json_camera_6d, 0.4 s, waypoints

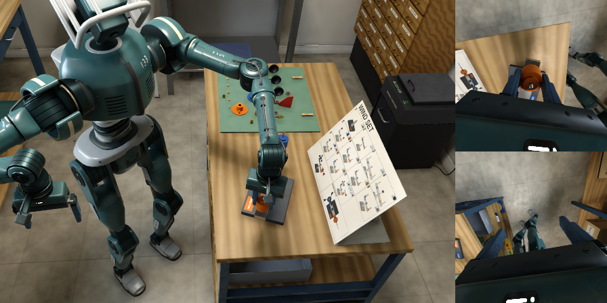R -438 172 1017, -4 68 73, -98 11 -16, 110. L 108 156 1228, -4 68 73, -95 -24 18, 41. Base. Camera 1182, 4 -67 -74
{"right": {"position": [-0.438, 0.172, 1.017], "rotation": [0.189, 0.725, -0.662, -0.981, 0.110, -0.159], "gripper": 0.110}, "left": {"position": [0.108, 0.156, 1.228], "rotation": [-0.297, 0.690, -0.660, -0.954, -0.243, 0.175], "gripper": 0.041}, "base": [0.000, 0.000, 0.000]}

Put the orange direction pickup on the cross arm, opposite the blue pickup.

{"right": {"position": [-0.439, 0.171, 1.017], "rotation": [0.192, 0.723, -0.663, -0.981, 0.118, -0.156], "gripper": 0.110}, "left": {"position": [0.108, 0.171, 1.246], "rotation": [-0.301, 0.692, -0.657, -0.953, -0.236, 0.189], "gripper": 0.032}, "base": [0.000, 0.000, 0.000]}
